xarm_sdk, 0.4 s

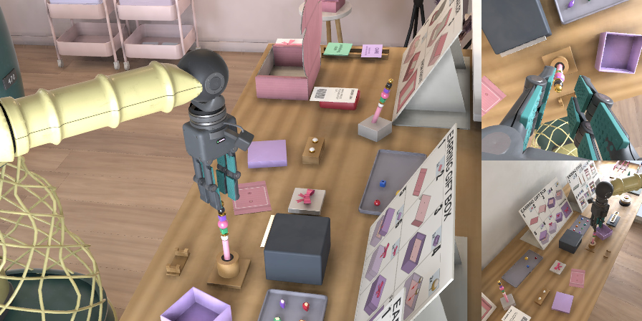R 760 -328 204, 2 -1 -100, -64 -77 -1, 28. Camera 1055 -1343 945, -20 82 -54, 98 19 -8
arm.set_servo_cartesian([759.7, -327.8, 204.0, -179.7, -1.5, -39.9])
arm.set_gripper_position(209)

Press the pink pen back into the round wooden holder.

arm.set_servo_cartesian([729.3, -325.9, 208.1, -177.0, -14.3, -30.5])
